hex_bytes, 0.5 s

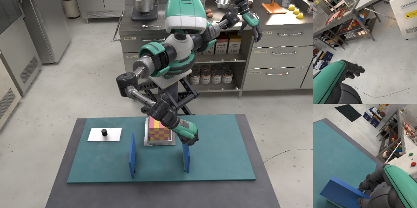R 86 781 643, 0 100 0, 100 0 -2, 3, tips 15 37 125, 25 54 126, 6 56 125, -10 40 61, -21 40 55. L 508 683 1340, 0 100 0, -66 0 75, 96, tips 15 12 123, 21 -106 124, 4 -106 125, -13 -107 122, -28 -104 102. Base. Camera 933, -3 66 75, 100 5 0

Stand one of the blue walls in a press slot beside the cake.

BD273C72C82A851803FFF8008008008008008008008008007F680B7DD7FD8097E3800800800800800800000800800800800800800800800800800800800800800800800800800
